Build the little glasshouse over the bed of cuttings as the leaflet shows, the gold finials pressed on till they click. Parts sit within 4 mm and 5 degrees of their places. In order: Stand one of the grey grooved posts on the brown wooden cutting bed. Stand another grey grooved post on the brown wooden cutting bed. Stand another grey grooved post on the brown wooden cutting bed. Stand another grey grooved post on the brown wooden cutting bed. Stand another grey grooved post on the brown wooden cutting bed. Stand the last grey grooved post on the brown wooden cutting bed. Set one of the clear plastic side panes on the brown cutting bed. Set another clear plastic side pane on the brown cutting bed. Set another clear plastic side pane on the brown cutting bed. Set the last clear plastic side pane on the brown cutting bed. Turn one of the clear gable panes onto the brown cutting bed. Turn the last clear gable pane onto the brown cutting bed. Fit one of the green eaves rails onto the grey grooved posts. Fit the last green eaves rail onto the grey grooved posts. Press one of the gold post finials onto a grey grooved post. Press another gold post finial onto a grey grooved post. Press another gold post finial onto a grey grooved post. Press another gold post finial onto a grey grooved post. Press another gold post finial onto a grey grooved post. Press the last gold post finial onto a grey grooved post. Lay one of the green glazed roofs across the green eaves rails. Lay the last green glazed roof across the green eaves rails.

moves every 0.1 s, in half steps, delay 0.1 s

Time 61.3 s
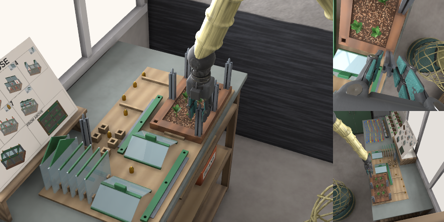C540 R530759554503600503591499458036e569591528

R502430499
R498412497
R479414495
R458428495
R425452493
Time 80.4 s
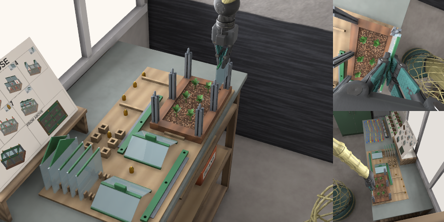C540 R554744605503600498591497458003e598578572

R501562497
R501556497
R500538500
R500522500
hold
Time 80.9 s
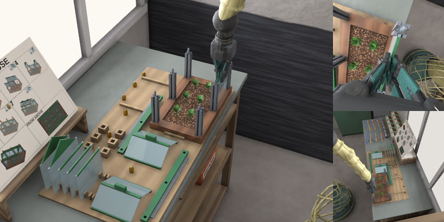C540 R554759605503600498591497458003e587588580

R501500497
hold
hold
R500502500500500500510
hold
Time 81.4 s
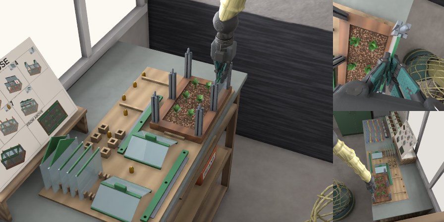C540 R554759605502600498591497458004e586588581

hold
hold
hold
hold
R501496497
R502480499
